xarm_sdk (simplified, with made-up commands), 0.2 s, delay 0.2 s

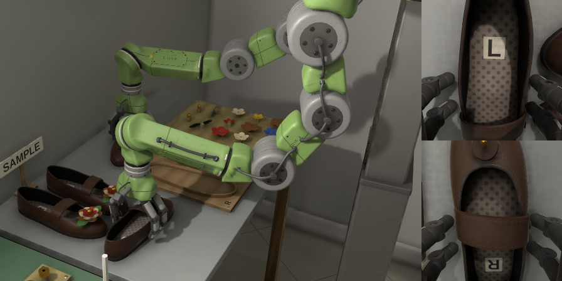R 620 -94 21, -1 0 -100, 100 7 -1, 85, tips 18 -51 147, 18 50 147, -18 50 147, -18 -50 147. L 424 282 22, 0 0 -100, 99 -14 0, 85, tips 18 50 147, 18 -51 147, -18 -51 147, -18 51 147. Base. Camera -39 1255 883, 25 -83 -50, -94 -32 6
right.set_servo_cartesian([620.3, -93.6, 21.3, -179.7, -0.1, 93.8])
right.set_gripper_position(572)
right.move_thumb(18.4, -50.7, 146.8)
right.move_index(18.4, 50.1, 146.7)
right.move_middle(-18.4, 50.1, 146.7)
right.move_ring(-18.4, -50.1, 146.7)
left.set_servo_cartesian([424.3, 282.3, 21.6, -179.9, -0.1, 81.7])
left.set_gripper_position(573)
left.move_thumb(18.4, 50.4, 147.1)
left.move_index(18.4, -50.6, 146.9)
left.move_middle(-18.4, -50.6, 146.9)
left.move_ring(-18.4, 50.6, 146.9)
base.move(0.0, 0.0, 0.0)

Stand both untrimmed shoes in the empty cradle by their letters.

right.set_servo_cartesian([620.2, -93.6, 21.4, -179.8, -0.1, 93.9])
right.set_gripper_position(438)
right.move_thumb(18.4, -39.5, 146.8)
right.move_index(18.4, 37.9, 146.7)
right.move_middle(-18.4, 37.8, 146.7)
right.move_ring(-18.4, -37.9, 146.6)
left.set_servo_cartesian([424.4, 282.4, 22.0, -180.0, -0.1, 81.7])
left.set_gripper_position(443)
left.move_thumb(18.4, 39.1, 147.1)
left.move_index(18.4, -39.5, 146.9)
left.move_middle(-18.4, -39.5, 146.9)
left.move_ring(-18.4, 39.5, 146.9)
base.move(0.2, -0.2, 0.0)
